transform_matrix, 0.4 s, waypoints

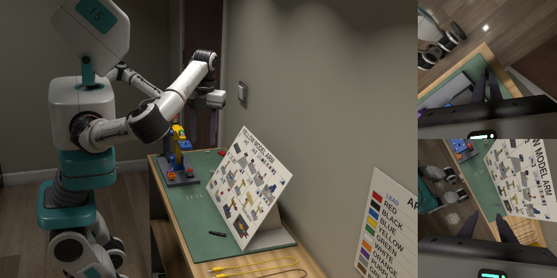R 400 -290 1143, 0 0 -100, 82 -57 0, 52. L 399 285 821, 0 0 -100, 48 88 0, 11. Base. Camera 29 -1506 1706, 28 87 -40, 96 -29 3
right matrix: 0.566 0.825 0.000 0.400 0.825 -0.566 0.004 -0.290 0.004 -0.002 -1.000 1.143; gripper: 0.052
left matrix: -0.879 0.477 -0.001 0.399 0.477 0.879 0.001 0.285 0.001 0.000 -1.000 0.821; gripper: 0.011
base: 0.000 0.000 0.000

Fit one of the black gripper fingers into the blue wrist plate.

left matrix: -0.995 0.074 0.065 0.369 0.063 0.985 -0.158 0.249 -0.076 -0.153 -0.985 0.926; gripper: 0.000
